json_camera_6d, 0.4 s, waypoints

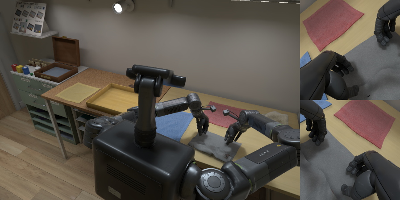R 423 224 1129, -30 90 33, 28 -24 93, 34, tips 15 23 124, 21 72 125, 4 72 125, -12 73 122, -28 74 109. L 302 186 1188, -2 98 19, -63 14 -76, 36, tips 15 -22 124, 21 -72 125, 4 -73 125, -13 -72 122, -28 -75 109. Base. Camera 1602, -1 -84 -54
{"right": {"position": [0.423, 0.224, 1.129], "rotation": [-0.911, -0.373, 0.179, 0.282, -0.243, 0.928], "gripper": 0.034, "thumb": [0.015, 0.023, 0.124], "index": [0.021, 0.072, 0.125], "middle": [0.004, 0.072, 0.125], "ring": [-0.012, 0.073, 0.122], "little": [-0.028, 0.074, 0.109]}, "left": {"position": [0.302, 0.186, 1.188], "rotation": [0.777, 0.136, -0.615, -0.630, 0.138, -0.764], "gripper": 0.036, "thumb": [0.015, -0.022, 0.124], "index": [0.021, -0.072, 0.125], "middle": [0.004, -0.073, 0.125], "ring": [-0.013, -0.072, 0.122], "little": [-0.028, -0.075, 0.109]}, "base": [0.000, 0.000, 0.000]}

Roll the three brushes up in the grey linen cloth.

{"right": {"position": [0.450, 0.217, 1.142], "rotation": [-0.935, -0.285, 0.210, 0.306, -0.354, 0.884], "gripper": 0.036, "thumb": [0.015, 0.021, 0.125], "index": [0.021, 0.072, 0.125], "middle": [0.004, 0.072, 0.125], "ring": [-0.012, 0.073, 0.122], "little": [-0.028, 0.075, 0.109]}, "left": {"position": [0.318, 0.174, 1.213], "rotation": [0.728, 0.246, -0.639, -0.685, 0.233, -0.690], "gripper": 0.036, "thumb": [0.015, -0.021, 0.124], "index": [0.021, -0.072, 0.125], "middle": [0.004, -0.073, 0.125], "ring": [-0.013, -0.072, 0.121], "little": [-0.028, -0.074, 0.109]}, "base": [0.000, 0.000, 0.000]}
